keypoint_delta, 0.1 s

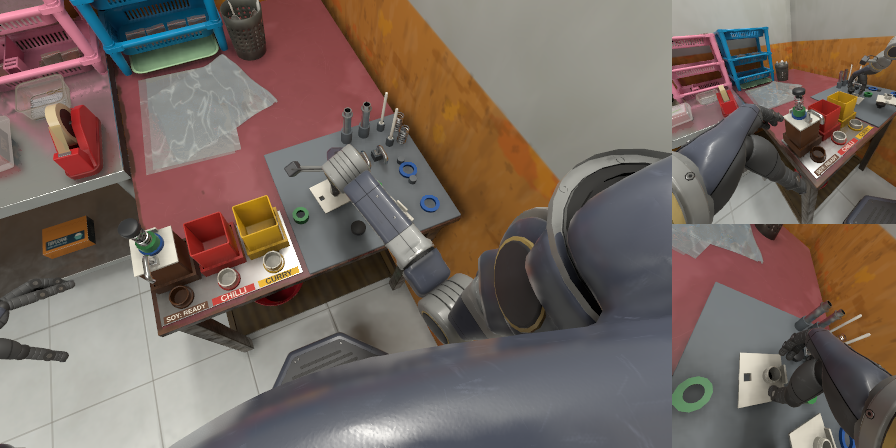R 0 696 459, -1 100 0, -1 0 100, 52, tips 15 14 124, 24 80 125, 7 80 125, -10 40 66, -22 39 59. L -463 571 95, 55 79 26, 8 26 -96, 96, tips 15 12 123, 21 -106 124, 4 -106 125, -13 -107 122, -28 -104 102. Base. Head -22 64. Camera 763, 0 90 44, 100 0 0

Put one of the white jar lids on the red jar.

R500504500501499504501499495t500502500i500498500m500498500r500500499l501500499 L500500500 B500500500
